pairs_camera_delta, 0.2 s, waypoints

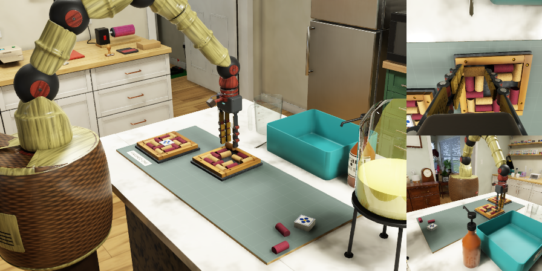R 101 16 1850, 5 91 40, 59 30 -75, 44. Base. Camera 832, -5 -92 -40

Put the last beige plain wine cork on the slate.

position x=+0 y=+5 z=+2 rotation rx=+0.0 ry=+0.0 rz=-0.1 grip=-4 | base forward=+0 left=+0 turn_left=+0.0
